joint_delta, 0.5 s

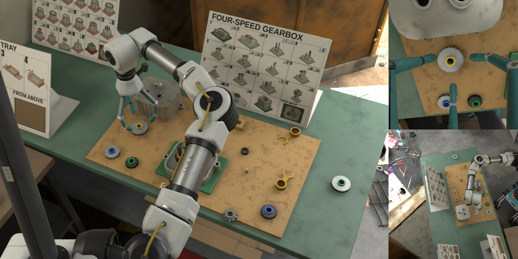R joints 126 28 -105 74 -73 90 16, 682 -85 63, -1 -1 -100, -88 -47 1, 70, tips 0 -42 199, 36 21 199, -36 21 200. Torso joints 141. Base. Camera -278 -378 1157, 64 7 -77, 3 -100 -7

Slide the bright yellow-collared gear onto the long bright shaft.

R490495498497492486505501t500499501i500500500m500500500 B500500500
